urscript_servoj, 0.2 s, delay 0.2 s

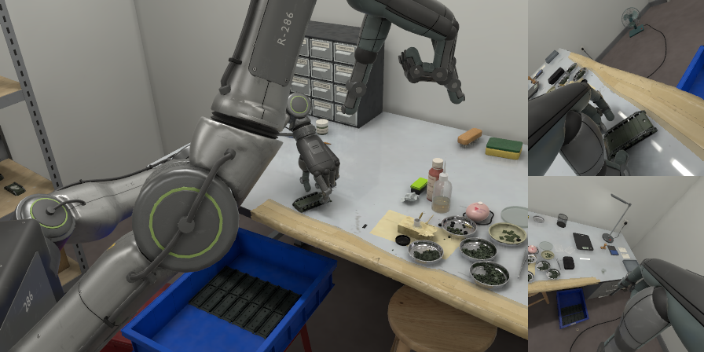R joints 124 10 33 14 -116 24, 701 14 566, 0 0 -100, 100 0 0, 82, tips 18 -13 147, 18 121 149, 7 52 88, -12 48 79, -26 46 71. L joints 53 58 37 77 -104 -85, 671 648 23, 0 0 -100, -41 91 0, 35, tips 18 -19 134, 18 -92 136, 8 -52 89, -12 -48 79, -26 -47 71. Torso joints 490. Camera 500 -600 837, 3 86 -51, 99 -8 -8
servoj([2.1601, 0.1726, 0.5705, 0.2516, -2.0175, 0.4255]) # right
rq_move(73) # right
set_thumb([0.018, -0.013, 0.147]) # right
set_index([0.018, 0.121, 0.149]) # right
set_middle([0.007, 0.052, 0.088]) # right
set_ring([-0.012, 0.048, 0.079]) # right
set_little([-0.026, 0.046, 0.071]) # right
servoj([0.9182, 1.0139, 0.6441, 1.3398, -1.8205, -1.4818]) # left
rq_move(176) # left
set_thumb([0.018, -0.019, 0.134]) # left
set_index([0.018, -0.092, 0.136]) # left
set_middle([0.008, -0.052, 0.089]) # left
set_ring([-0.012, -0.048, 0.079]) # left
set_little([-0.026, -0.047, 0.071]) # left
set_torso([0.490])

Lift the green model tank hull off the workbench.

servoj([2.1600, 0.1726, 0.5715, 0.2514, -2.0181, 0.4254]) # right
rq_move(72) # right
set_index([0.018, 0.124, 0.147]) # right
set_little([-0.025, 0.046, 0.071]) # right
servoj([0.9111, 1.0082, 0.6356, 1.3382, -1.8122, -1.4892]) # left
rq_move(175) # left
set_thumb([0.017, -0.019, 0.135]) # left
set_index([0.018, -0.092, 0.135]) # left
set_ring([-0.012, -0.048, 0.078]) # left
set_little([-0.025, -0.047, 0.070]) # left
